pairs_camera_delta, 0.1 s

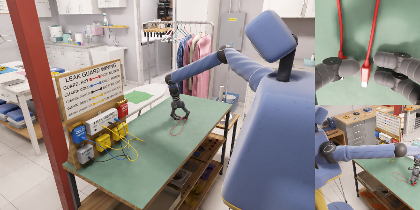R 195 113 1802, 26 89 39, -90 7 44, 18, tips 0 -22 158, 15 17 158, -15 20 160. Base. Camera 843, -2 -91 -40

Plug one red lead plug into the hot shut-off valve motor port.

position x=+1 y=+4 z=+1 rotation rx=-0.1 ry=+0.2 rz=-0.8 grip=-7 thumb thumb_x=+0 thumb_y=+5 thumb_z=+0 index index_x=+0 index_y=-2 index_z=+2 middle middle_x=+0 middle_y=-4 middle_z=+0 | base forward=+0 left=+0 turn_left=+0.0
